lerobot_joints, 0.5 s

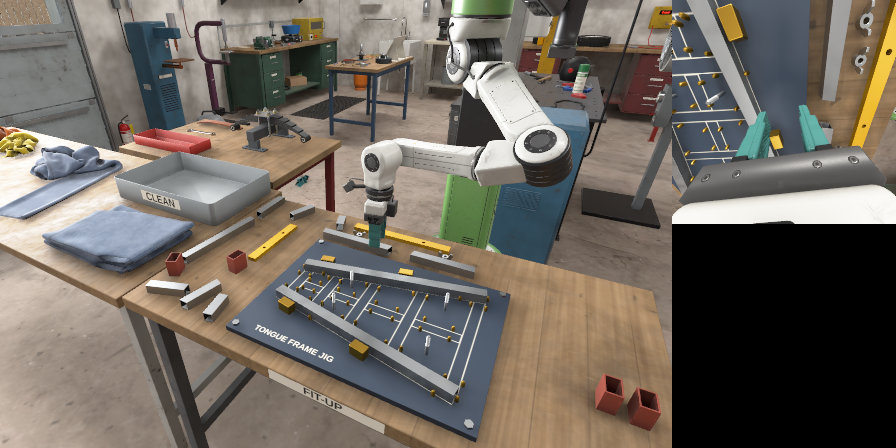R joints -42 72 124 140 128 84 -22, 613 -127 104, 0 0 -100, -99 -12 0, 42. Torso joints 541. Base. Camera 1439 200 658, -76 -42 -50, -48 88 -1
{"j1.pos": -42.1, "j2.pos": 72.2, "j3.pos": 124.4, "j4.pos": 139.8, "j5.pos": 127.7, "j6.pos": 83.7, "j7.pos": -22.4, "grip.pos": 44, "t1.pos": 540.6, "forward.pos": 0.0, "left.pos": 0.0, "turn_left.pos": 0.0}

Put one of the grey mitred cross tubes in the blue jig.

{"j1.pos": -25.9, "j2.pos": 64.8, "j3.pos": 124.1, "j4.pos": 140.8, "j5.pos": 131.5, "j6.pos": 90.9, "j7.pos": -33.6, "grip.pos": 44, "t1.pos": 539.5, "forward.pos": 0.2, "left.pos": 0.0, "turn_left.pos": 0.0}
